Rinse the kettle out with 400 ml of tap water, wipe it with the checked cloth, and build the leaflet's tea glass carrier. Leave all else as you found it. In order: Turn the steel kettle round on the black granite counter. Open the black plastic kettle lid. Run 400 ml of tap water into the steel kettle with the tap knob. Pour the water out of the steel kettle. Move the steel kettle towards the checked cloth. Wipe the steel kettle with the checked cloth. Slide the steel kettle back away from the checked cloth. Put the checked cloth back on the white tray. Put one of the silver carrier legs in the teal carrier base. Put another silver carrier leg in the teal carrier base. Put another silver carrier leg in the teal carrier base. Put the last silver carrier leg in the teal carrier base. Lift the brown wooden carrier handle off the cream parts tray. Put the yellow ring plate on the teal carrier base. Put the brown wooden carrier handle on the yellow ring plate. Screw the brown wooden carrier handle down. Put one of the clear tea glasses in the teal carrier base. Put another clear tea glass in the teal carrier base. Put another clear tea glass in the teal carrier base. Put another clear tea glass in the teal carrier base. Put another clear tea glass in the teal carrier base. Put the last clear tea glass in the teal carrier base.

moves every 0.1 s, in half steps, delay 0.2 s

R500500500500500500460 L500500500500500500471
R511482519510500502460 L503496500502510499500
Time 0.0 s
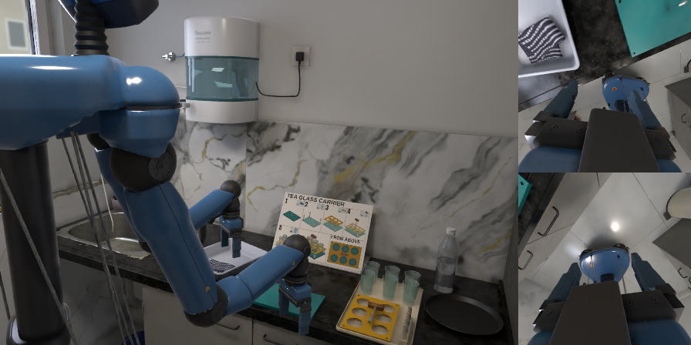C513 R526672506500600500547500412094e471622449 L475658595500600500547500412094e420623542

R527456550524500503460 L508492503503524497500
R538438565531500505500 L511490507505532496500
R539432567532500504460 L512490508506534495500
R539426564532500504460 L511490507506536495500
R540422558532500504470 L511488504506536498500
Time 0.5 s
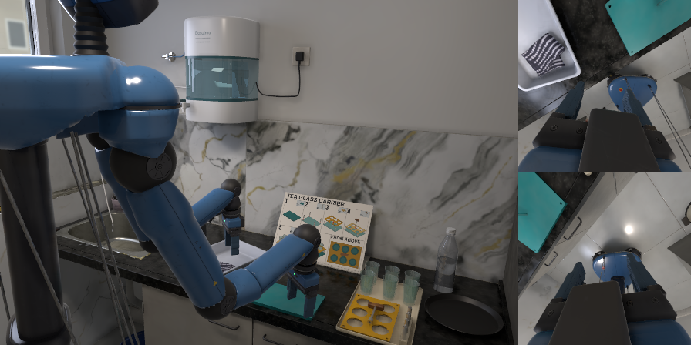C513 R534660519497598521546520414064e478619453 L477656596503600503526502403065e420623542

R537418552532500504500 L511488504506534498500
R536416548531498502500 L510488505507534496500
R536414545531498500500 L510488505507534496500
R535412541530498501500 L512488505507534496500
R533408538530498501500 L512488505509534498500
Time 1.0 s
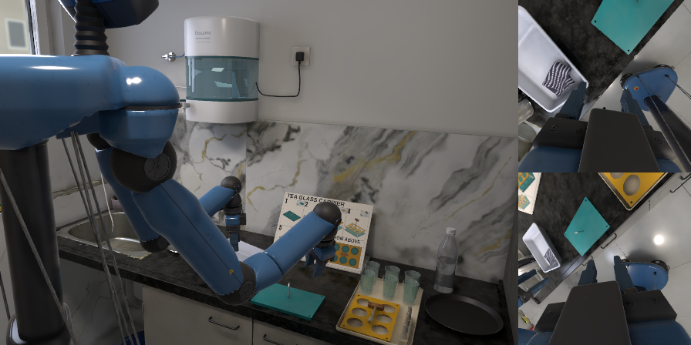C513 R543640532494589546546543423034e487613457 L480653597508599507496507400065e421623542

R531406534530498501500 L511488504507534499500
R531406526528498499500 L510488505507534499500
R528404523528496499500 L511488507509534498500
R519428516521496500500 L508490503507524499500
R508470506510498499500 L503496500503510500500
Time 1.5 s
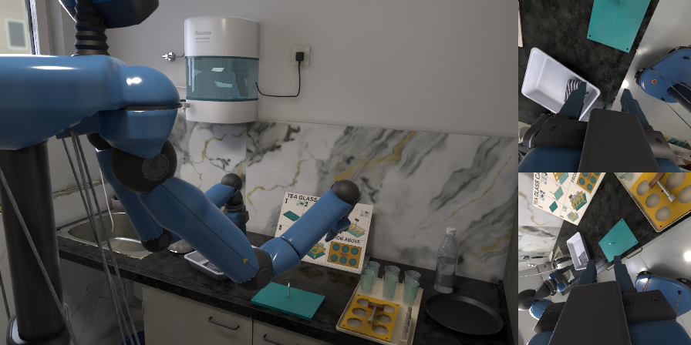C513 R552614542493572569548563439034e496606460 L483650599512599511463515408065e421623542

hold
hold
hold
hold
hold
B500504500
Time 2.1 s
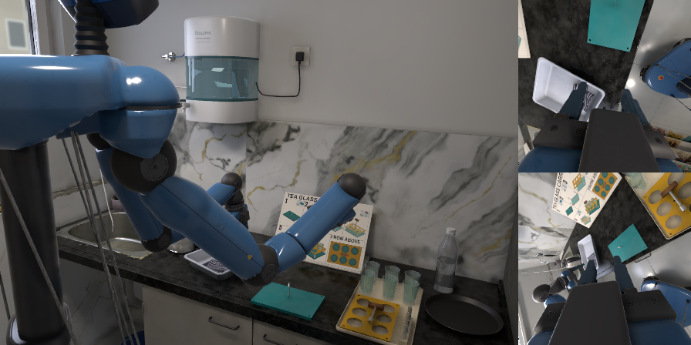C513 R554608543492567574549567444034e500604460 L484649599513598512456517412065e422622542

B499509500
R497498503 B498516500
B498522501
B498528501
B497532501
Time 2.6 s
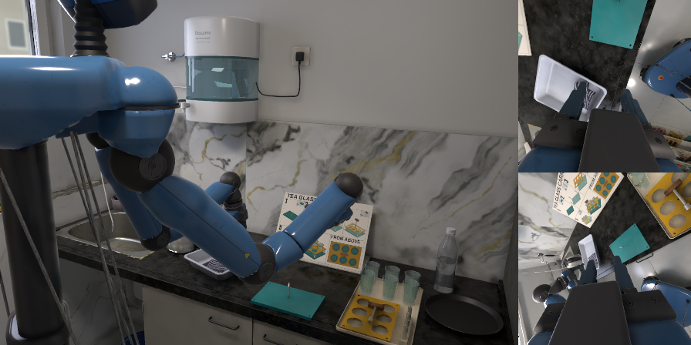C513 R552608547492567574549567444034e497604463 L482649602513598512456517412065e419622545

B496537501
B496542501
B495546501
B495549501
B495552501
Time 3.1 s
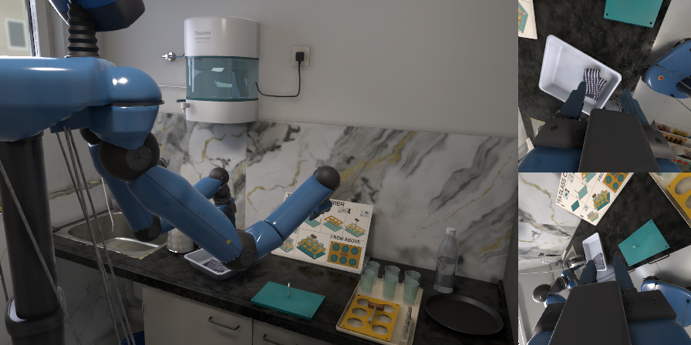C513 R540608565492567574549567444034e487604480 L470649620513598512457517411065e409622562

B495555501
B494556501
B495556501
B495557501
B494557501
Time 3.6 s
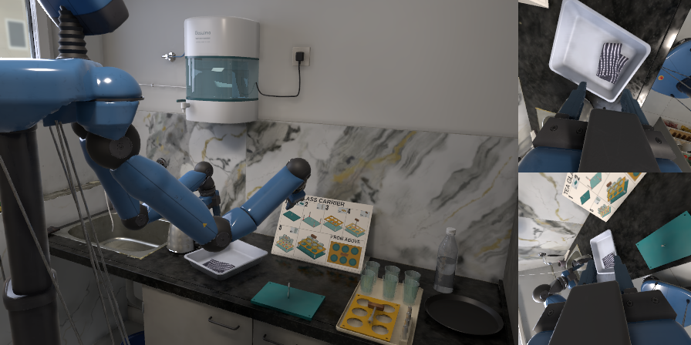C513 R523608591491567573549567444034e470604505 L452649646513598512457517411065e392622586

B494555502
B495553502
B495551501
B495548501
B496544501
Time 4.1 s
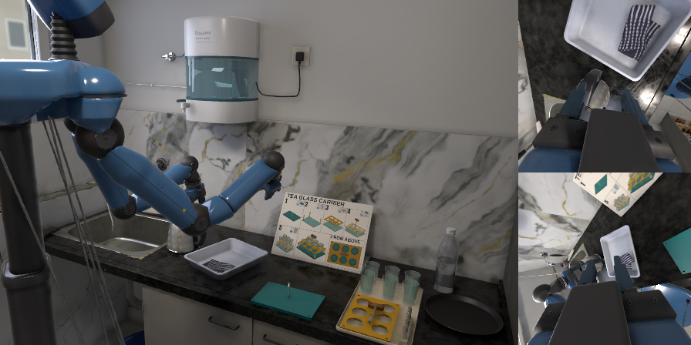C513 R505607618491567573550567445034e453604531 L434649672513598512458517411065e374622612

B497540501
B497535501
B497530501
B497525500
B498519500
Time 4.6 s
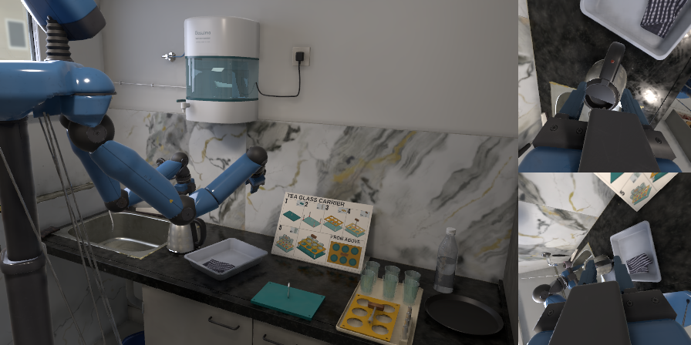C513 R492608637491567573550567445034e440604551 L421650692513598512458517411065e360622632

B499513500
B500507500
hold
hold
hold
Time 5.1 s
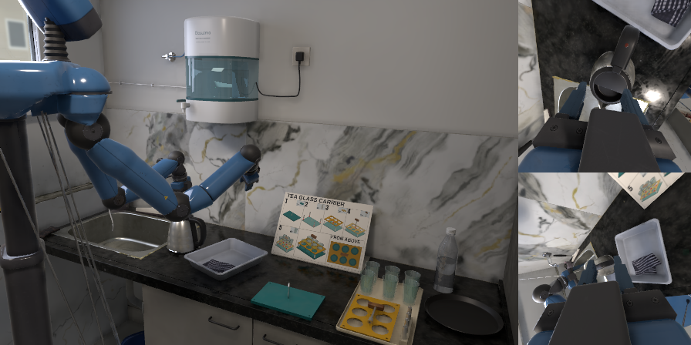C513 R487607644491567573550567445034e434604559 L416649698513598512458517411065e355622640

hold
hold
hold
L528514481494508508500
L559528458486516515500
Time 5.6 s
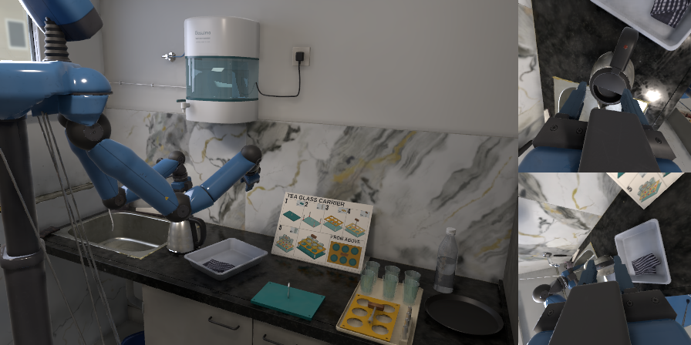C513 R487607643491567573550567445034e434604559 L416649698513598512458517411065e355622640

L568528447486520517500
L561524448486518517500
L535512467491512511500
L509502489
hold
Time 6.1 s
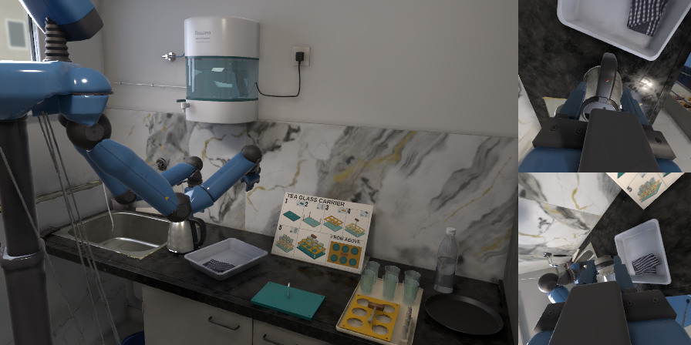C513 R488608643491567573550567445034e434604559 L431656687500600500444500417065e366618642

hold
hold
hold
L503500500
hold
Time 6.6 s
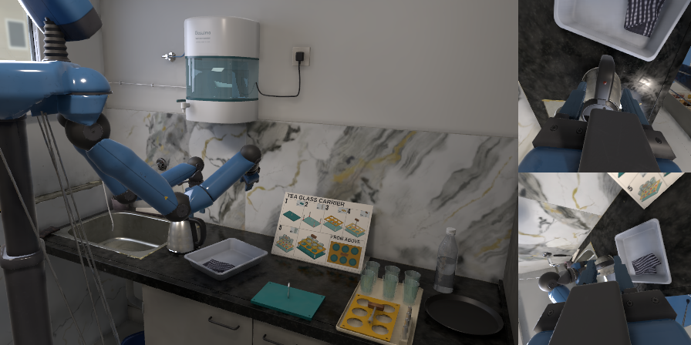C513 R487607644491567573550567445034e434604559 L430656686500600500444500417065e367617643

hold
hold
hold
L499498498
hold
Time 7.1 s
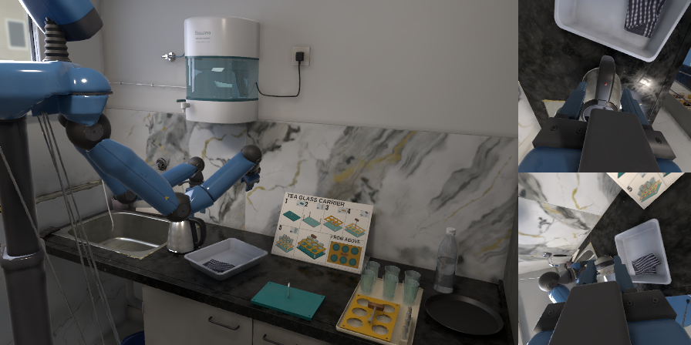C513 R487607643491567573550567445034e434604559 L431656686500600500444500417065e367617643

hold
L500522500500496500500
L500544497500492500500
L500552497500494500500
L500552500
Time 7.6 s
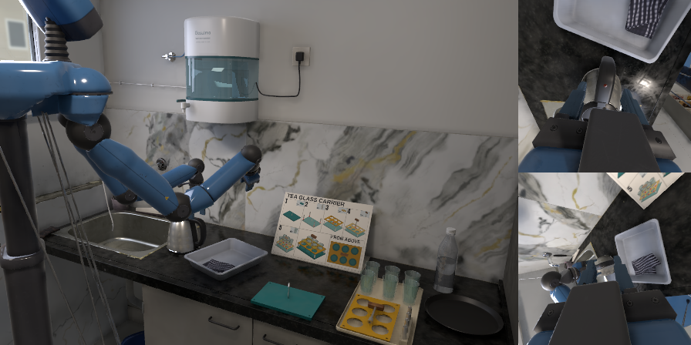C513 R488608643491567573550567445034e434604559 L431659686500600500445500416065e367618642

L500552500
L499546498
L499528498
hold
hold
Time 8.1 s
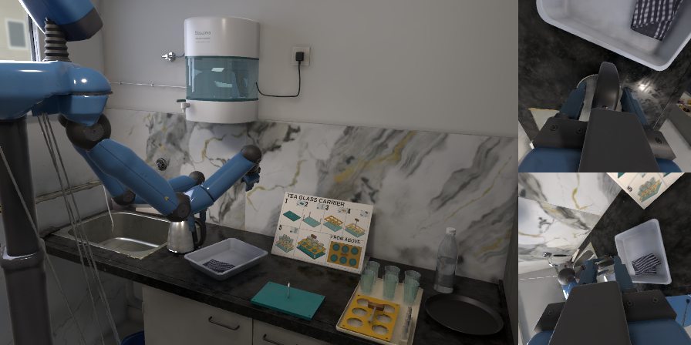C513 R487608643491567573550567445034e434604559 L431673686500600499447499415065e365619641

L500498500500500500460
L500498500500500500460
L500498500500500500460
L500500500500500500460
L500500500500500500460
L498500501500500500490
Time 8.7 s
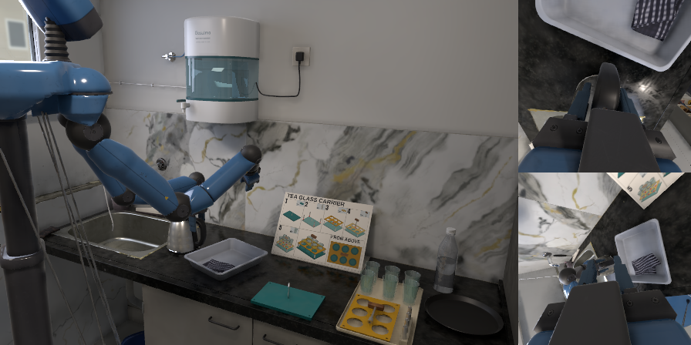C513 R487607643491567573550567445034e434604559 L431673686500600500447500415042e365619641

L498500501500500500490
L500500500500500500490
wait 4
L505500512500484500500
L510500523500468500500
L511500528500464500500
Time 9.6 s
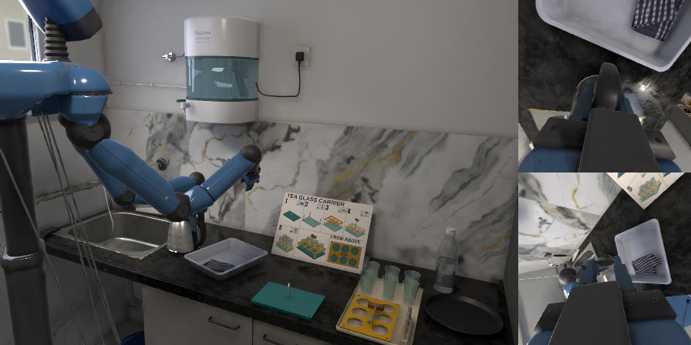C513 R487607643491567573550567445034e434604559 L431673686500600500447500415039e365619641

L511500528500464500500
L508500528500462500500
L503500529500462500500
L501500528500464500500
L501500528500464500500
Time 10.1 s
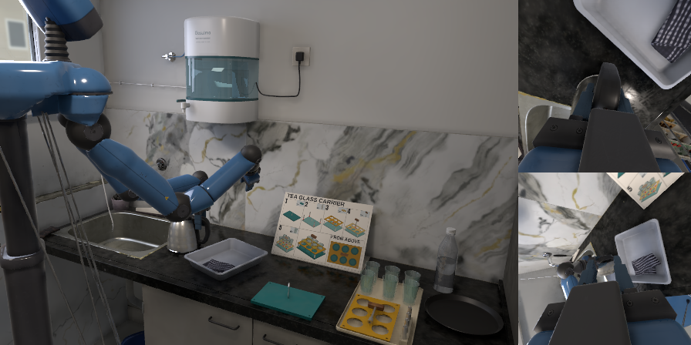C513 R488608643491567573550567445034e434604559 L434673693500600500478500403039e369615646

L498500528500462500500
L495500528500464500500
L495500528500464500500
L492500528500464500500
L489500528500464500500
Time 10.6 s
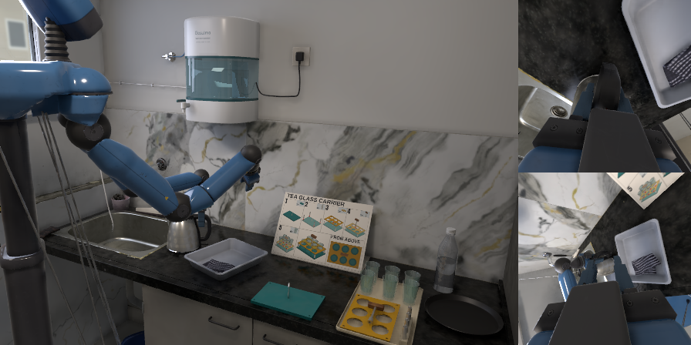C513 R487608643491567573550567445034e434604559 L434673701500600500513500401039e372612651

L488500526500464500500
L487500525500464500500
L485500526500462500500
L484500524500462500500
L480500523500464500500
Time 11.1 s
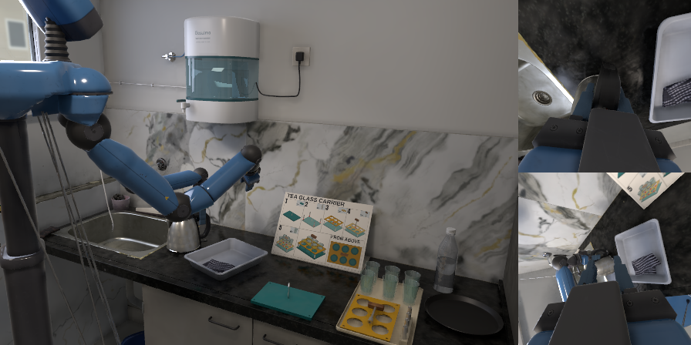C513 R487608643491567573550567445034e434604559 L432673709500600500546500411039e372610655

L479500521500464500500
L479500518500464500500
L477500517500464500500
L476500515500464500500
L475500514498464501500
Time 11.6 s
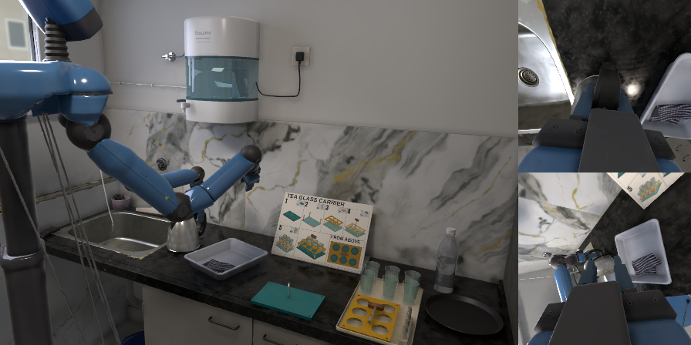C513 R487608643491567573550567445034e434604559 L427673715500600500575500433039e371609658

L474500512498464501500
L472500511500464500500
L471500509500464500500
L471500509500464500500
L471500506500464500500
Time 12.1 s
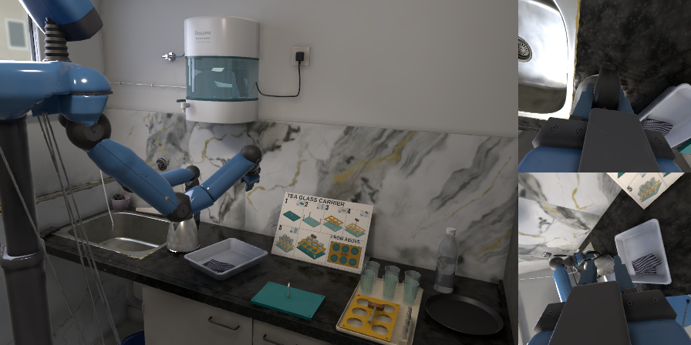C513 R488608643491567573550567445034e434604559 L420673719500600500593500464039e367610659

L470500502500464500500
L472500501500466500500
L472500498500466500500
L473500497500466500521
L485500497500480500500
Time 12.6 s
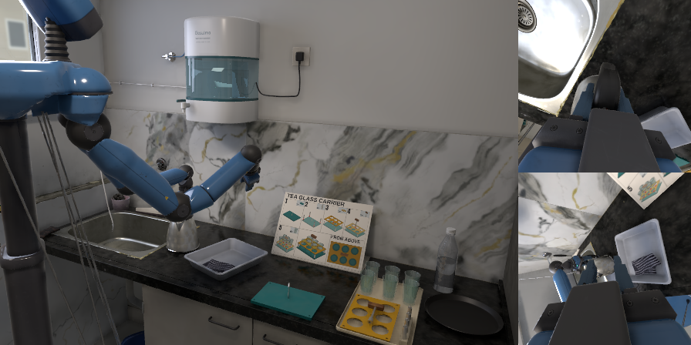C513 R487608644491567573550567445034e434604559 L412673721500600500600500498039e363613658

L496500498500494500500
hold
hold
L500498500
hold
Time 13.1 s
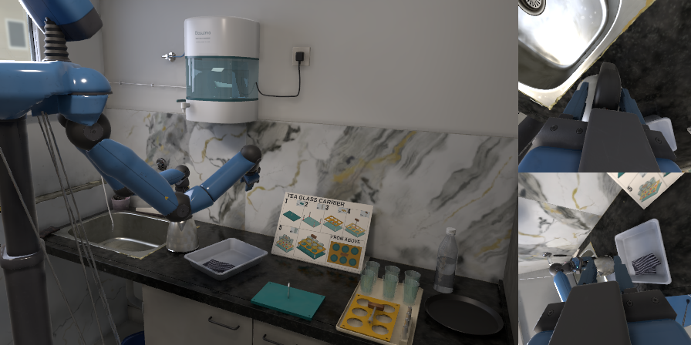C513 R487607643491567573550567445034e434604559 L408673721500600500599500514060e360615657

hold
L504492502503500485496
L508484503505500469500
L505484503506500464500
L507486502506500464500
L507490502506500464500
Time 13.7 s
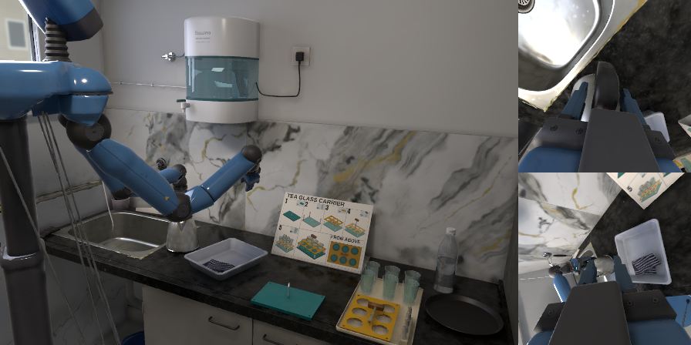C513 R488608644491567573550567445034e434604559 L409672721512599502598488514060e357617655

L508492503506500464500
L510494502504500462500
L510496502504500462500
L507496502506500464500
L506492500506500464500
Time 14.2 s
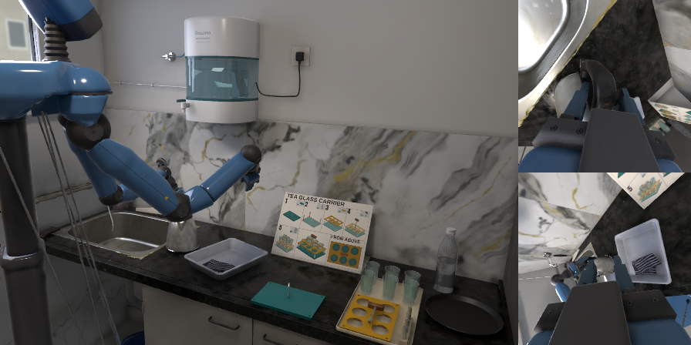C513 R487607643491567573550567445034e434604559 L412669722546589506588454512056e347622648

L507492499506500464500
L507494499506500464500
L506492500506500464500
L504494499506500464500
L506492500506500464500
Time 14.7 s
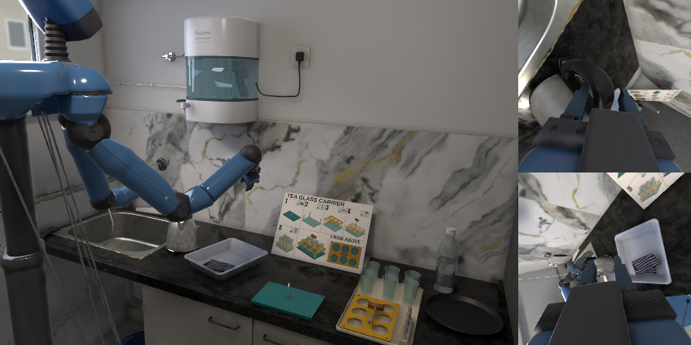C513 R487607643491567573550567445034e434604559 L414667722573567510567426509056e341625642

L504492499506500464500
L503490497506500464500
L503490497506500464489
L503490497506500464500
L500490497504500462500
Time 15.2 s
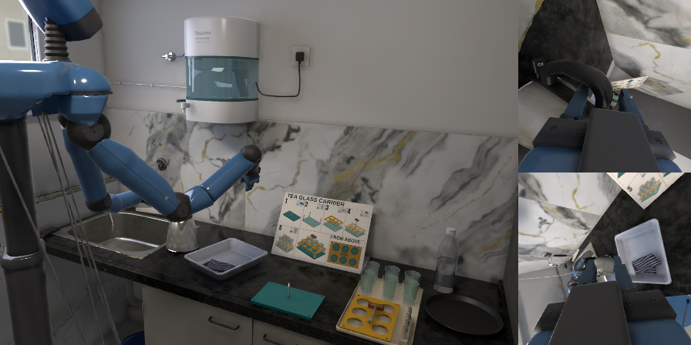C513 R487607643491567573550567445034e434604559 L415665722592537513537407505056e338625640

L497490497504500462500
L497490497505500466500
L499492498504500480500
hold
hold
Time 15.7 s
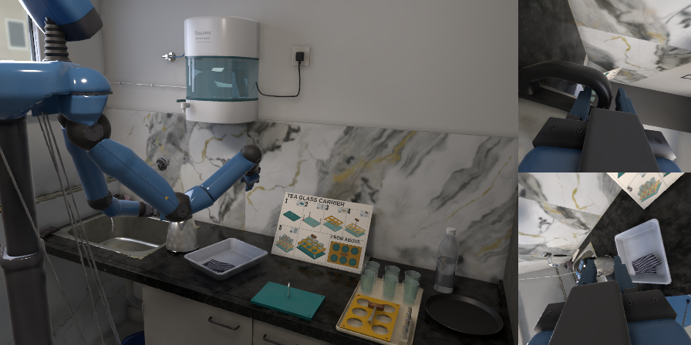C513 R487607643491567573550567445034e434604559 L415663721599503514503400500045e338624645

L500500500500500500460
L500500500500500500460
L500500500500500500460
hold
L500500500499500498469
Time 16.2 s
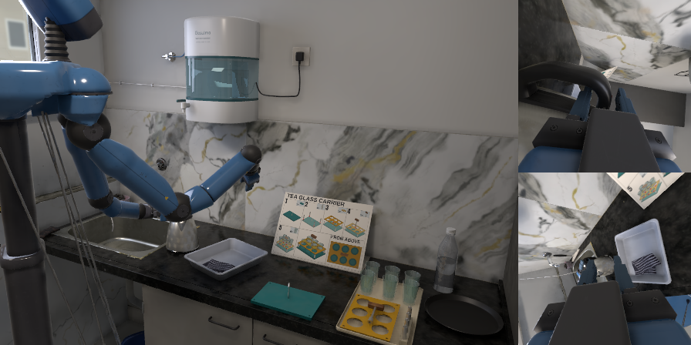C513 R487607643491567573550567445034e434604559 L415662721599500514500400499038e339624645

L500498500500500500500
hold
hold
hold
hold
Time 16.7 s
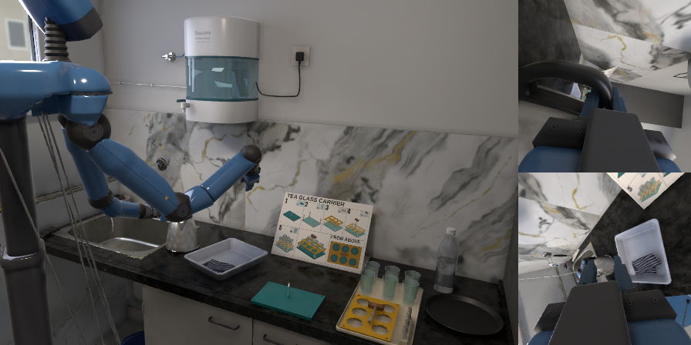C513 R487607643491567573550567445034e434604559 L415662721599500514500400502023e339624645

R490472488 L500474500503500500500
R476444475501500502500 L500450500500498500500
R470434468 L500436500496496498500
R469438464 L503434497495492497500
R466440461 L509434498495484497500
R467448465500500500500 L514434501496476498500
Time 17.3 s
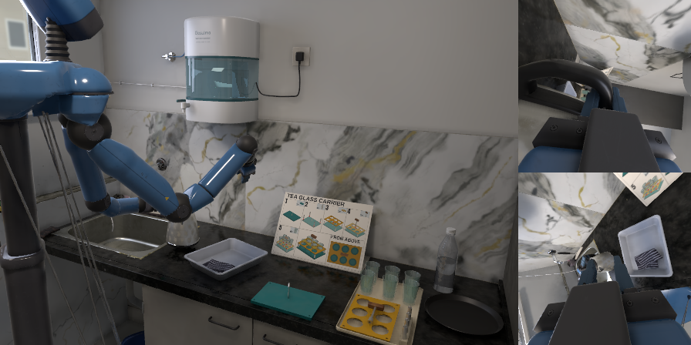C513 R483596638491567574550567445034e435604559 L415653722599501516500400502023e337626640

R480470477 L518434503496470498500
R493490492 L520432502496468498500
L520436496499470498500
L521440490499472498500
L526448481497474497500
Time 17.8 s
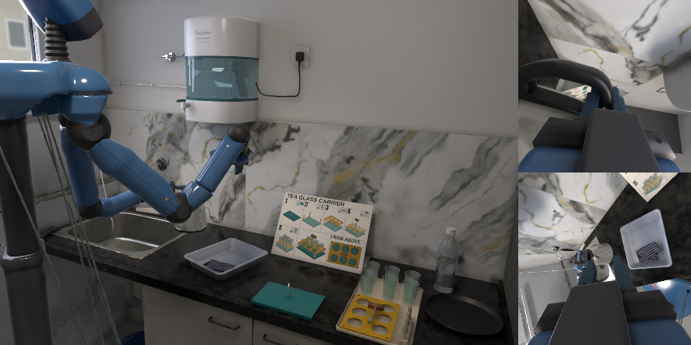C513 R477588632491567574549567445034e435604558 L420635722591501541499400503023e335628626

L529454472497478497500
L529464467497486500500
L530472464497490500500
L528480462497492497500
L527482464497494497500
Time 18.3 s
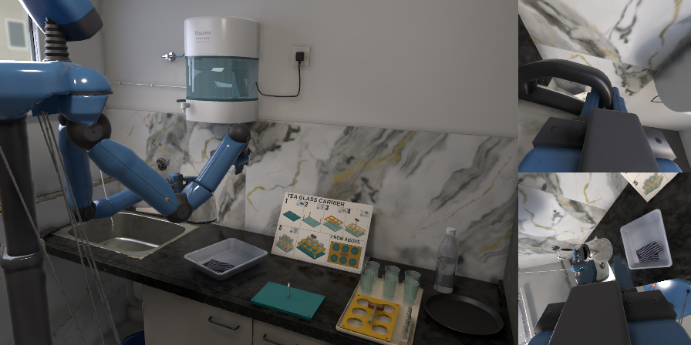C513 R477588633491567574549567445034e435604558 L428623716580501559499400503023e332628618

L524486464497496497500
L526486462497496497500
L529490457
L529490454
L532492451
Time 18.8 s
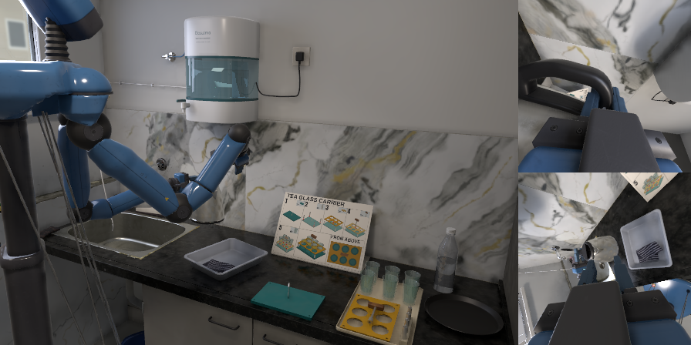C513 R477588633491567574549567445034e435604558 L436620706577500564498400502023e330628617

L538492443496498495500
L543490437
L545490433
L546490431
L546490431497498500500
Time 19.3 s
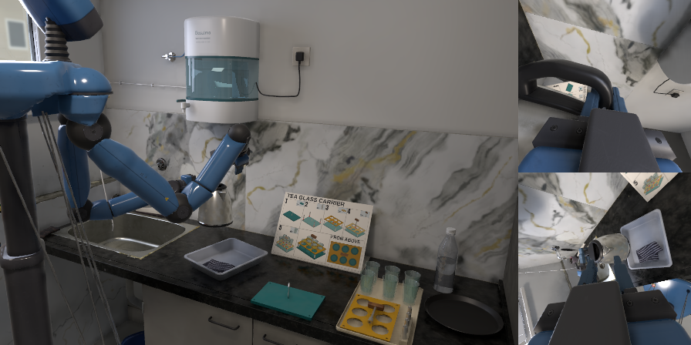C513 R477588633491567574549567445034e435604558 L446618690576500565497400503023e330628617

L548490430
L547490428497500497500
L548490430497500497500
L546490431497498497500
L542490435
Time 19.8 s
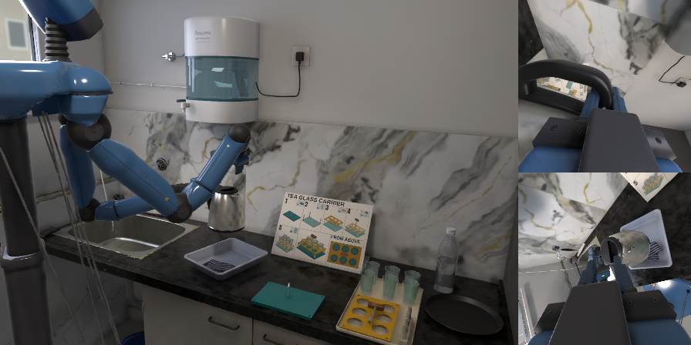C513 R477588633491567574549567445034e435604558 L459616671575500566497400503023e336628619

L526492459
hold
L497498500
R497498500499500498500
hold
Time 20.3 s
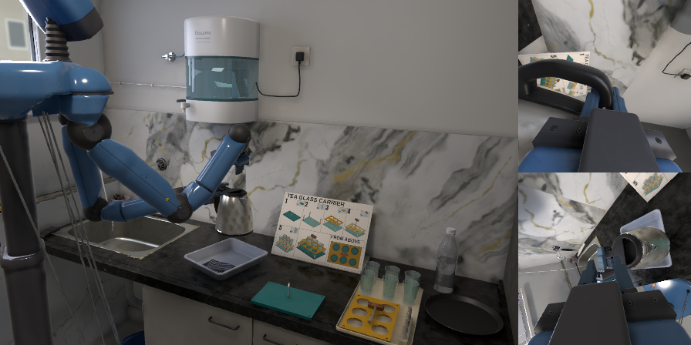C513 R478588632491567574549567445034e435604558 L467615660575500567497400504023e344627619

hold
hold
hold
hold
R496496498
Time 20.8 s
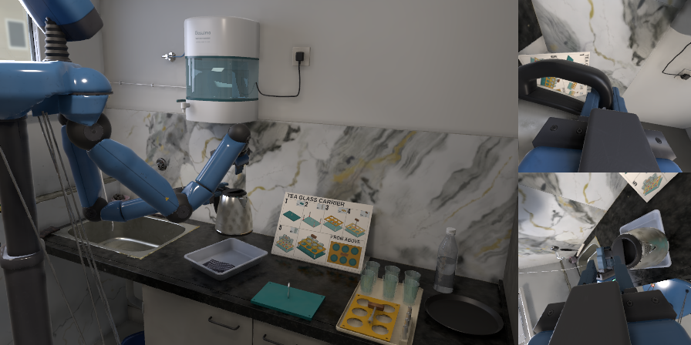C513 R478588632491567573550567445034e435604558 L467615660575500567497400504023e344627619

hold
hold
hold
hold
B499502504
B495509516
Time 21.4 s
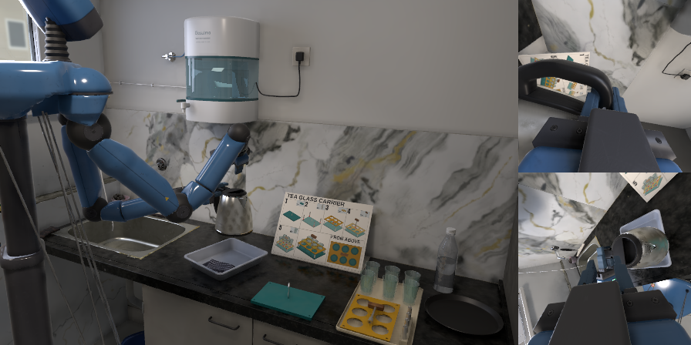C513 R477587632491567573550567445034e435604558 L467615660575500567497400504023e344627619

B490519531
B485529545
L485494510497500497500 B482535556
L485494510 B479538563
B479539565
